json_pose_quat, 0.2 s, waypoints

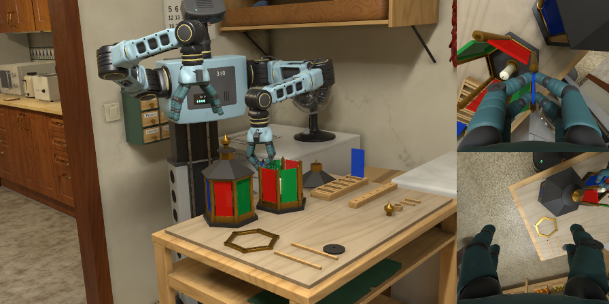R 524 -219 374, 0 0 -100, 0 100 0, 112, tips 19 -66 131, 19 66 131, -19 66 131, -19 -66 131. L 406 42 149, 0 1 -100, -60 -80 -1, 0, tips 19 8 130, 19 -6 130, -19 -7 130, -19 8 130. Base. Camera 1912 -742 616, -89 39 -24, 42 91 -6
{"right": {"position": [0.524, -0.219, 0.374], "rotation": [0.001, 0.000, -1.000, 0.000], "gripper": 0.112, "thumb": [0.019, -0.066, 0.131], "index": [0.019, 0.066, 0.131], "middle": [-0.019, 0.066, 0.131], "ring": [-0.019, -0.066, 0.131]}, "left": {"position": [0.406, 0.042, 0.149], "rotation": [0.005, -0.949, 0.315, 0.000], "gripper": 0.000, "thumb": [0.019, 0.008, 0.130], "index": [0.019, -0.006, 0.130], "middle": [-0.019, -0.007, 0.130], "ring": [-0.019, 0.008, 0.130]}, "base": [0.000, 0.000, 0.000]}

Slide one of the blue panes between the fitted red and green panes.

{"right": {"position": [0.524, -0.220, 0.374], "rotation": [0.002, 0.000, -1.000, 0.000]}, "left": {"position": [0.406, 0.042, 0.145], "gripper": 0.001, "thumb": [0.019, -0.002, 0.125], "index": [0.019, 0.010, 0.121], "middle": [-0.019, 0.010, 0.121], "ring": [-0.019, -0.010, 0.121]}}
